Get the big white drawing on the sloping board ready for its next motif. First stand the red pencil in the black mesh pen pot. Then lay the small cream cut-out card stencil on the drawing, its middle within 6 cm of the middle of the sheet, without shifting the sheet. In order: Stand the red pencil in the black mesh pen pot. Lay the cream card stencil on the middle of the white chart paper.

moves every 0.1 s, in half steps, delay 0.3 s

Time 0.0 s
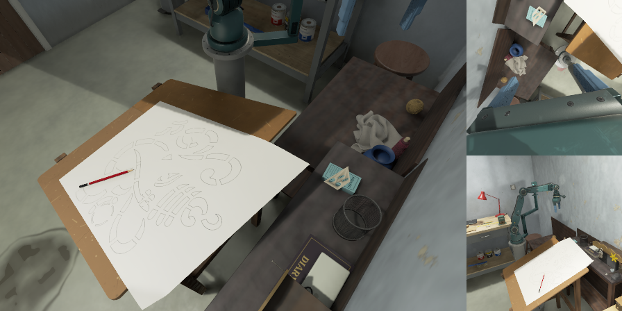C558 R561579368500600500400500492110

hold
R487504498502502501500
R469510496504504502500
R444518492
R427524490500496500500
R410530489496488500500
R401534489492482498500
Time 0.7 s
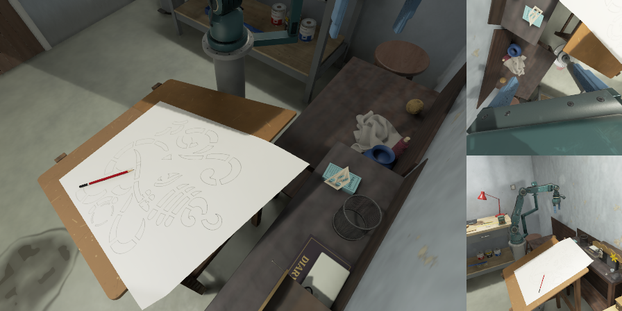C558 R558581367499600501400499494110

R397536487489480499500
R397536487488478501500
R395536486487478503500
R395536486487478505500
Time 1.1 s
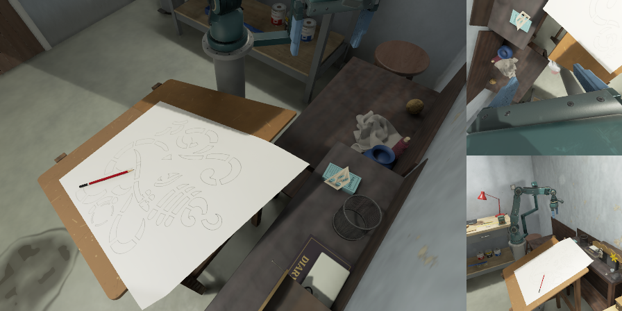C558 R537588365501600498401500485110

R394538485487478509500
R397536487488478512460
R395538486489478513460
R396540484488478514460
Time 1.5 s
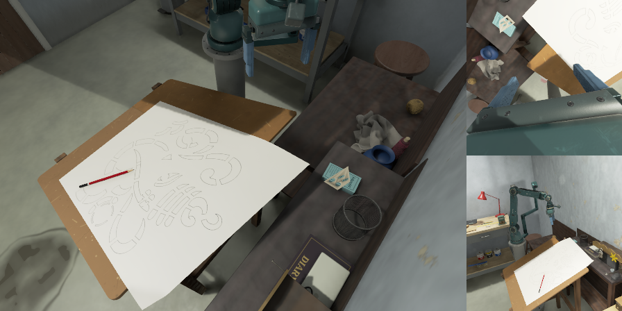C558 R517595362500599490404497471110

R394542483489476517500
R394540485492476521460
R394542485494476521460
R394544483496474522465
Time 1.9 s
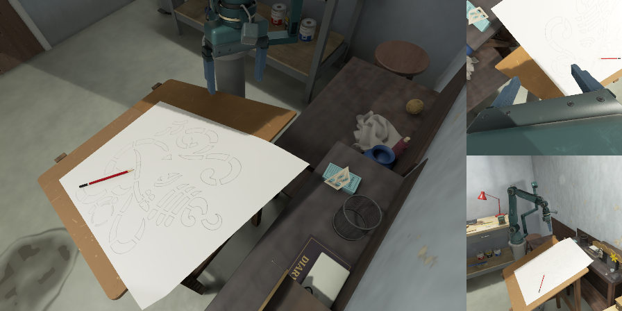C558 R495603359495598481411487456102

R397544482499472524500
R399544483500472527500
R399546483502472528500
R405544484505474527500
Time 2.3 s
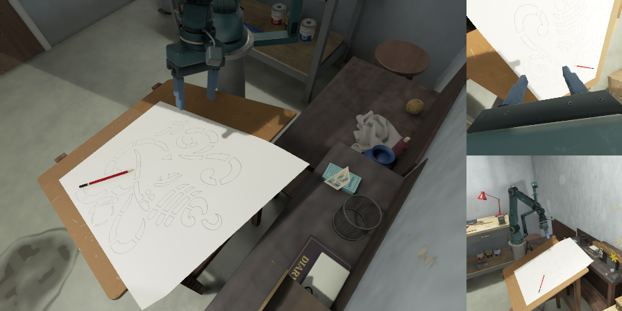C558 R470613355483595474426471440064

R408544483507472526500
R412544483507472526500
R416544485508472524500
R420544485510472525500
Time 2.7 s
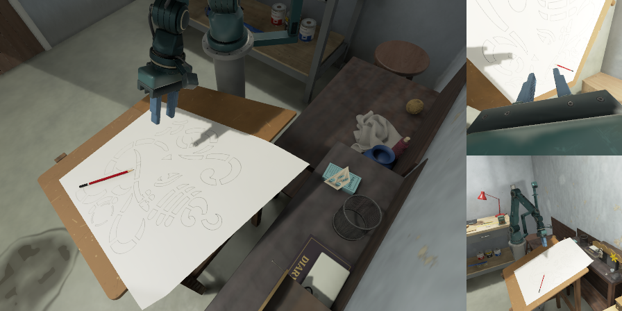C558 R452621353472592472444461427035

R421546483510472525500
R426546483512474526500
R430546483513474524500
R435548483513472522500
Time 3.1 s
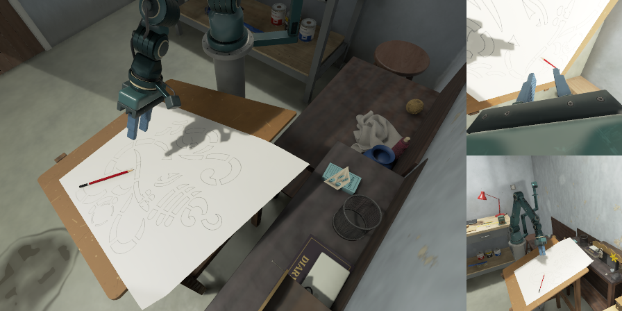C558 R431632349461587471471458414035

R438552485513474522500
R444554483513474522500
R454556484513478518500
R465558485512484512500
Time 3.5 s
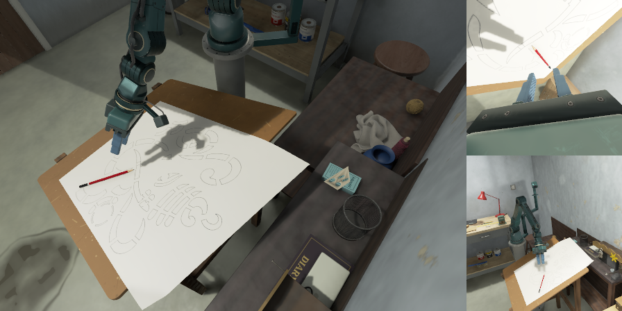C558 R416642346452583470496464407035

R481550488508490506500
R493540492505494503500
R499524493
R502512496503498499500
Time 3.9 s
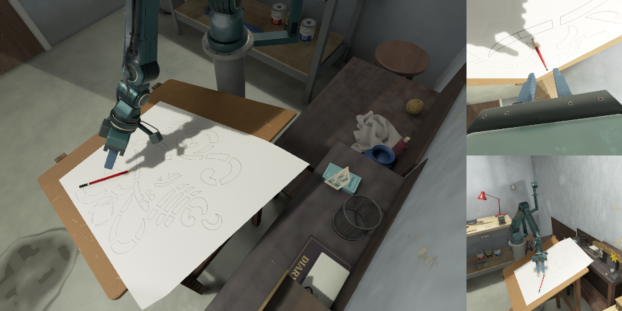C558 R407654343447580471513473404035

R501504498
R500500500500500500500
R500500500
hold
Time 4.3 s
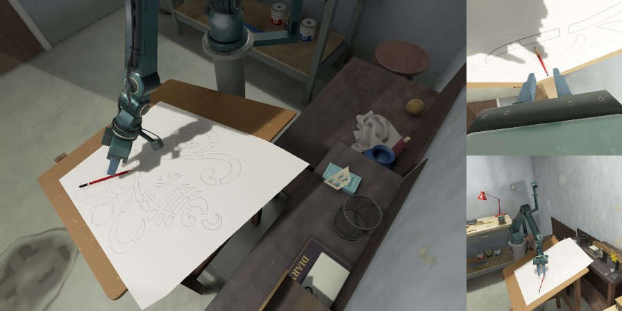C558 R407659342448580472515476404035

hold
R503508499500500500495
R505516498
R507526495
R507528495
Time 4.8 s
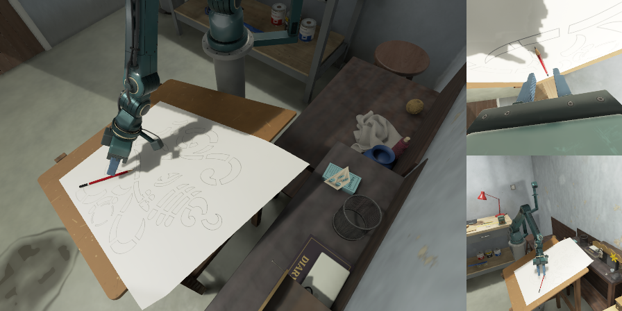C558 R407659342448580471515476404035

R504522496500500500495
R503512499
R502504501500500500495
hold
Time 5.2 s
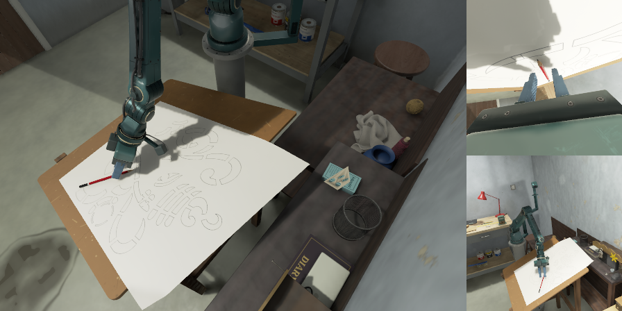C558 R408664341448580471515476404025

R501500498500500500495
hold
R500500500500500500495
hold
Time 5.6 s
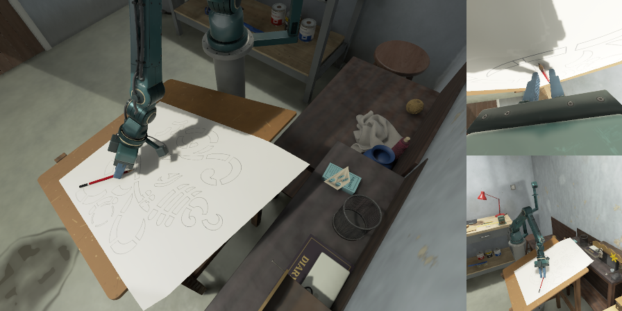C558 R409665341447580471515476404015

R500500500500500500497
hold
R500500500500500500497
hold
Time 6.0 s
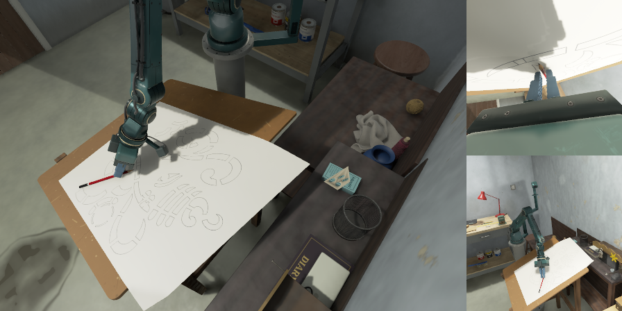C558 R409665341447580471515476404007

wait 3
R501482503497500501500
R508460506
R526442506494500499500
R547432501489502495500
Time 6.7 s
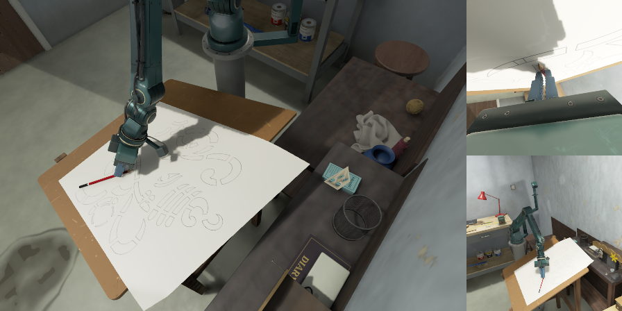C558 R409665341447580471515476404006

R566428493485506490500
R580430488482508487500
R588434484482510482500
R589438482481510479500
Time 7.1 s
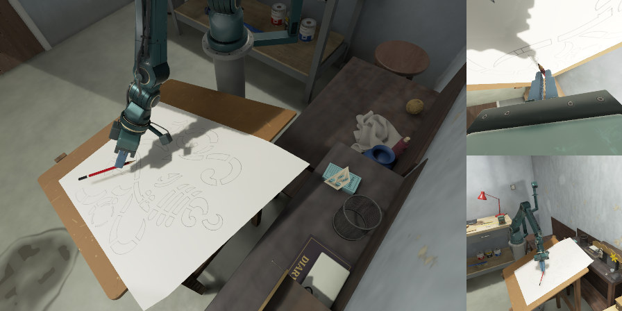C558 R414654341448579468514471405006

R592440481479510479500
R592444481480510477500
R595446480483510476500
R597446481483510476500
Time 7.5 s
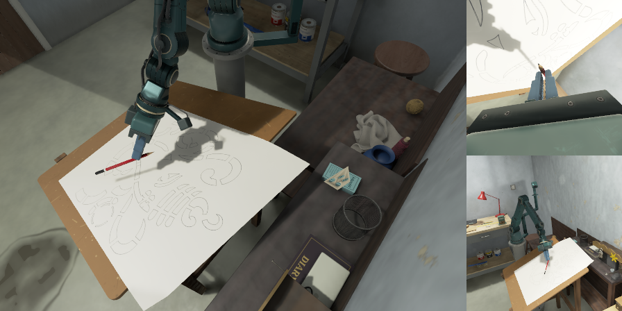C558 R434638338456580459502455411006

R597448481484510474500
R597448479484510474500
R598448477485510472500
R597452479487510471500
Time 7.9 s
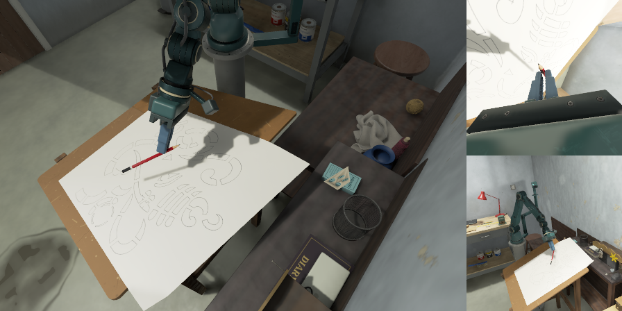C558 R454626334467581451487445418006

R597454479490510471500
R601454476490510471500
R599456475493512470500
R603456473494512468500
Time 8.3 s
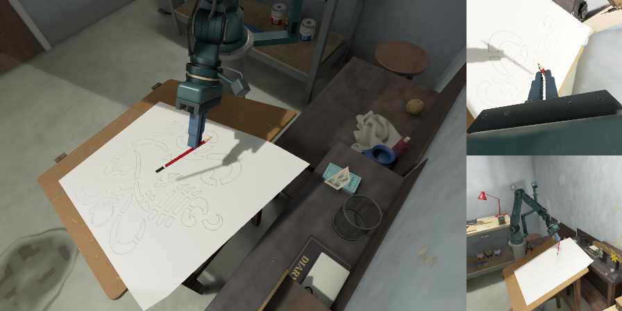C558 R473617330477581446471441425006

R601460472495512469500
R602464470495512469500
R600468469498512468500
R602470466501514467500
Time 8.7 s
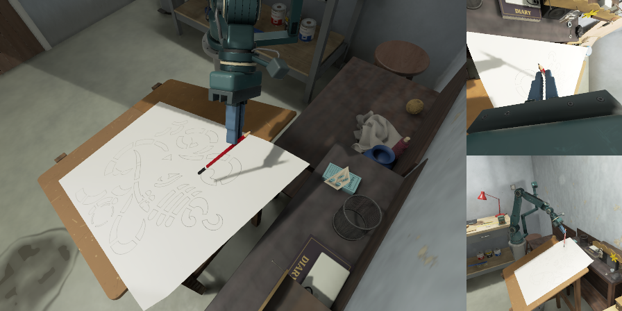C558 R497606324493581442449447432006

R603476464504514469500
R604480462505516471500
R604486462505516471500
R604492462508516470500
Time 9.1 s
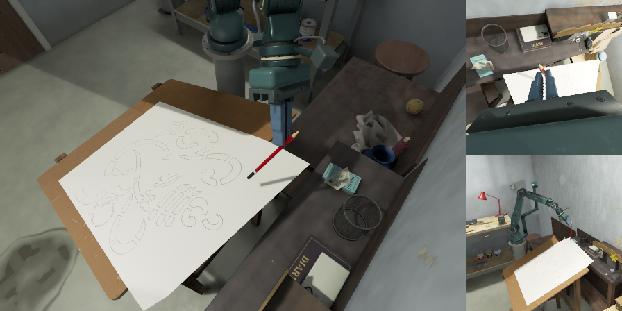C558 R519599317505581442432460439006

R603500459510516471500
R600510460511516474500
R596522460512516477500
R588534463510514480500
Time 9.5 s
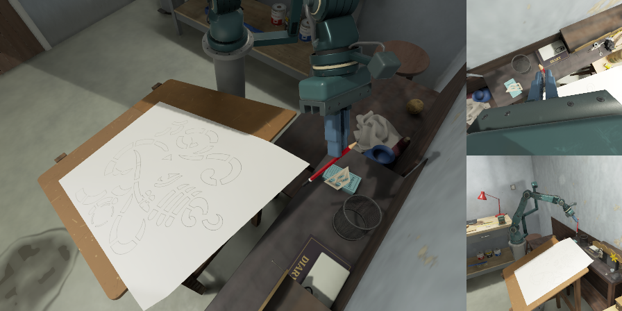C558 R541597309516582445418479446006

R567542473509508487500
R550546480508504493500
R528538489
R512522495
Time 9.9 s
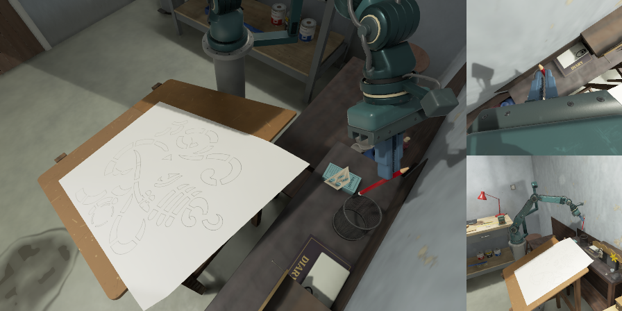C558 R560602301523583449411497455000

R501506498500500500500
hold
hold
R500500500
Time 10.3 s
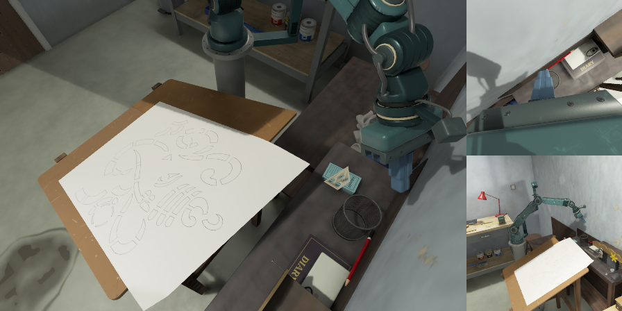C558 R565609299524584452410500456000

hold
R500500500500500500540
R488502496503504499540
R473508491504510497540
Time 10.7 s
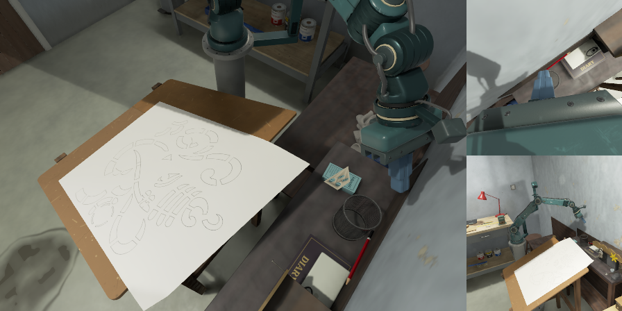C558 R565609299524584452410500456000

R466514488507518495540
R466518488512526493540
R466522488514530494540
R468530488514532494540
R472536488515532492526
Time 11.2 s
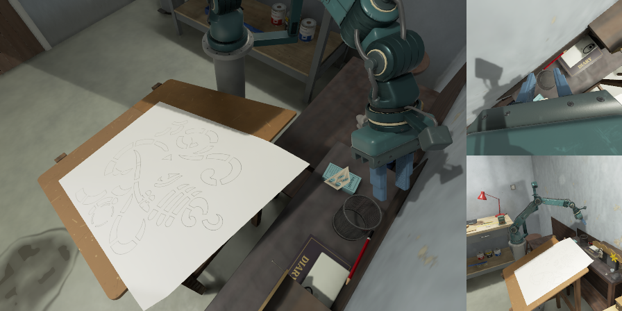C558 R561610298522585453407503462044

R474538489513532491500
R478540491513532491500
R483540494515532492500
R486544493515532492500
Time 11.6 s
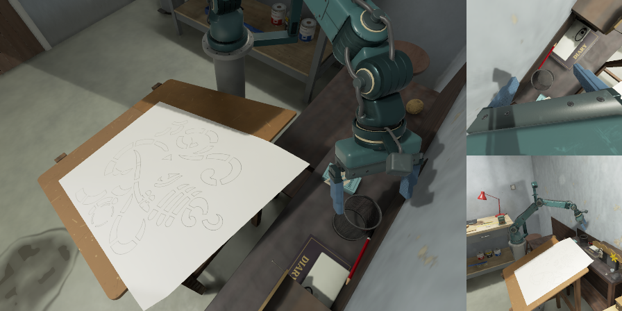C558 R555615295517589457402510482110

R487544494515532492500
R489544495515532492500
R491544496512530493500
R493546496512530493500
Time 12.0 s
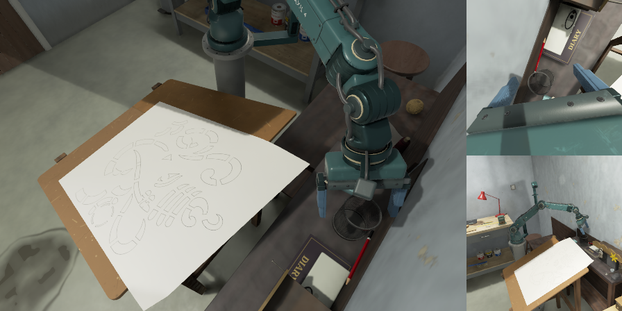C558 R550625293513592464402517510110

R496546498515532492500
R496544498515532492500
R496546498513532491500
R498550499512528493500
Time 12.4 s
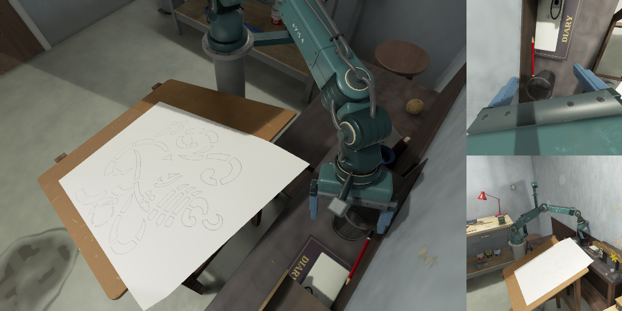C558 R548635292511595471408521534110

R498556499512524493500
R499558497507516495500
R499560497
R503548499
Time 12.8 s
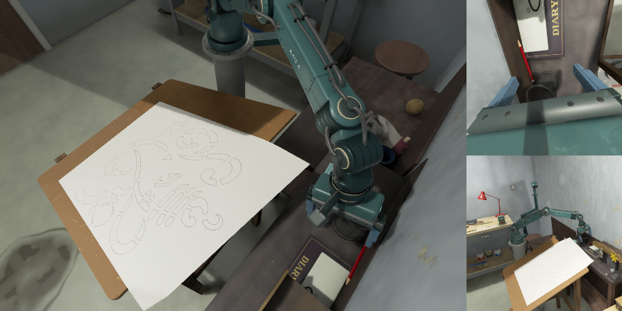C558 R548645292511597479420521556110

R503532499
R503516499
R501508498
hold
